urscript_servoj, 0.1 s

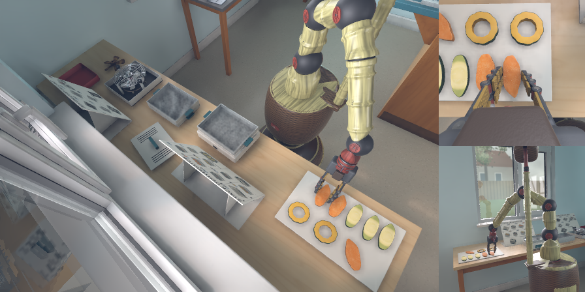R joints -59 0 48 93 -38 28 79, 390 445 778, 39 8 -92, 21 -98 0, 46. Torso joints 55. Base. Camera 851 485 1780, -25 -45 -86, -76 64 -11
servoj([-1.0308, 0.0027, 0.8345, 1.6181, -0.6618, 0.4924, 1.3830])
rq_move(166)
set_torso([0.055])
set_base([0.000, 0.000, 0.0000])

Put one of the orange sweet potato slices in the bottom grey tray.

servoj([-1.0302, -0.0016, 0.8239, 1.6224, -0.6502, 0.5017, 1.3687])
rq_move(170)
set_base([0.000, 0.000, -0.0001])
